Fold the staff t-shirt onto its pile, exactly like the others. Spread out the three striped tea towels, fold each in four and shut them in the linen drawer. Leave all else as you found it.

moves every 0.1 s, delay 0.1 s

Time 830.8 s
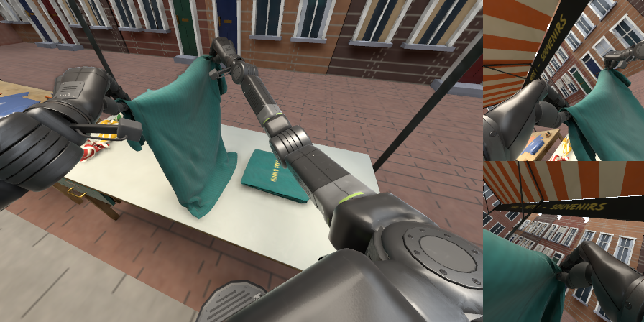C545 R469541444451541577478409534000t515538625i521550626m504547626r488547622l472549610e533573336 L431541339486562578511579439000t514462625i522449626m503450625r488453622l472451609e376562251 E475545

hold
hold
hold
B505505500
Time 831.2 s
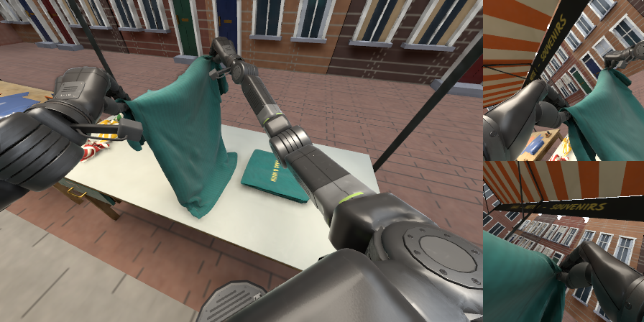C545 R469541444451541577478409534000t515538625i521550626m504547626r488547622l472549610e533573336 L431541339486562578511579439000t514462625i522449626m503450625r488453622l472451609e376562251 E475545

B515515500
L496499500 B526525500
B535532500
B540538500
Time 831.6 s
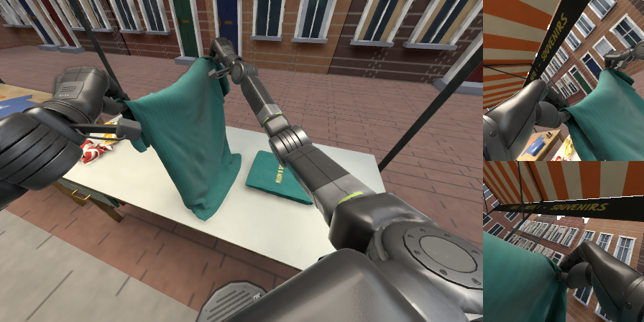C545 R467541444451540577478409534000t515538625i521550626m504547626r488547622l472549610e530573337 L430541339486561578511579440000t514462625i522449626m503450625r488453622l472451609e374562251 E475545

B540539500
B536535500
L506497496 B529527500
B519518500
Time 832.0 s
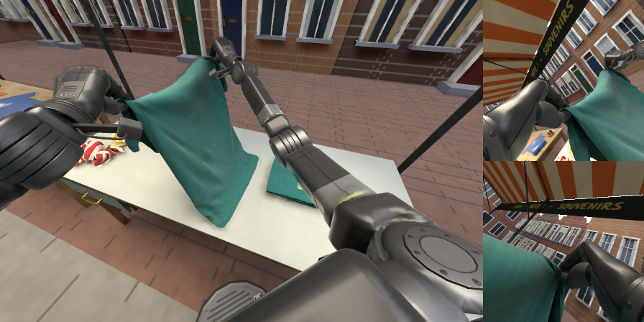C545 R469542444451541577478409535000t515538625i521550626m504547626r488547622l472549610e537573334 L431542339486562577511579439000t514462625i522449626m503450625r488453622l472451609e381562250 E475545

B508507500
hold
hold
hold
